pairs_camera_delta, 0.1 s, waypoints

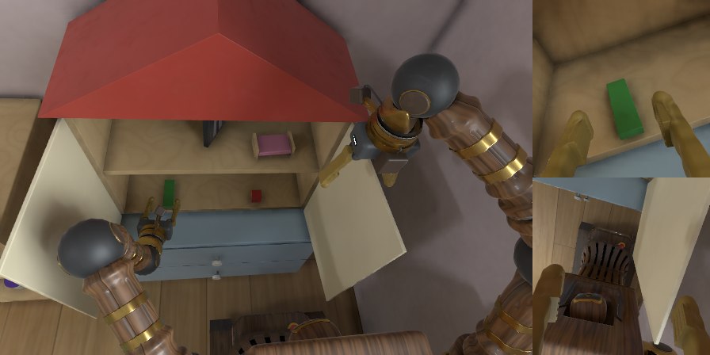R 155 0 560, -13 50 85, 99 -1 16, 100. L -302 80 976, -2 -58 81, 99 9 9, 58. Camera 1500, 13 -50 -85

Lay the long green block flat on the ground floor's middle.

R: position x=+0 y=+0 z=-1 | L: position x=-9 y=+8 z=+18 rotation rx=-0.8 ry=-1.1 rz=-1.4
